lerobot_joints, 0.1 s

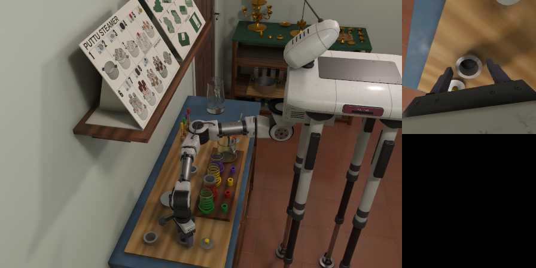R joints -7 87 -99 90 88 -82 53, 581 434 828, -1 0 -100, 70 -72 -1, 78. Torso joints 651. Base. Camera 277 1387 2113, 18 -78 -60, -98 -21 -2
{"j1.pos": -6.8, "j2.pos": 86.9, "j3.pos": -98.5, "j4.pos": 89.9, "j5.pos": 87.6, "j6.pos": -81.7, "j7.pos": 52.7, "grip.pos": 71, "t1.pos": 651.2, "forward.pos": 0.0, "left.pos": 0.0, "turn_left.pos": 0.0}

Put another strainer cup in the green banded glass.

{"j1.pos": -6.8, "j2.pos": 87.0, "j3.pos": -98.4, "j4.pos": 89.9, "j5.pos": 87.6, "j6.pos": -81.7, "j7.pos": 52.7, "grip.pos": 49, "t1.pos": 651.2, "forward.pos": -0.2, "left.pos": -0.2, "turn_left.pos": 0.0}
